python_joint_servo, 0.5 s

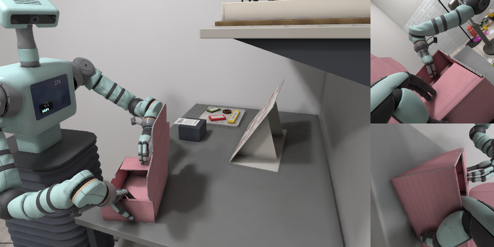R joints 23 18 8 97 92 -109 -62, 503 -226 23, 50 5 -86, -12 99 -1, 4, tips 13 28 104, 19 44 105, 4 45 105. L joints 45 29 -38 102 89 -76 -2, 453 -9 86, 5 -21 -98, -20 96 -21, 48, tips 13 -9 104, 18 -70 105, 3 -70 105. Torso joints 277. Base. Camera 842 -782 578, -26 88 -39, 96 27 -3
right.servo_j([0.405, 0.319, 0.139, 1.693, 1.599, -1.901, -1.077])
right.gripper.move(0.004)
right.move_thumb(0.013, 0.028, 0.104)
right.move_index(0.019, 0.044, 0.105)
right.move_middle(0.004, 0.045, 0.105)
left.servo_j([0.793, 0.501, -0.655, 1.772, 1.561, -1.327, -0.029])
left.gripper.move(0.048)
left.move_thumb(0.013, -0.009, 0.104)
left.move_index(0.018, -0.070, 0.105)
left.move_middle(0.003, -0.070, 0.105)
torso.move(0.277)
base.move(0.000, 0.000, 0.000)

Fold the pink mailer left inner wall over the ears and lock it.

right.servo_j([0.401, 0.312, 0.144, 1.682, 1.593, -1.892, -1.099])
right.gripper.move(0.000)
right.move_thumb(0.017, 0.052, 0.094)
right.move_index(0.017, 0.033, 0.100)
right.move_middle(0.004, 0.038, 0.101)
left.servo_j([0.908, 0.464, -0.766, 1.619, 1.550, -1.438, 0.041])
left.gripper.move(0.047)
left.move_middle(0.003, -0.068, 0.105)
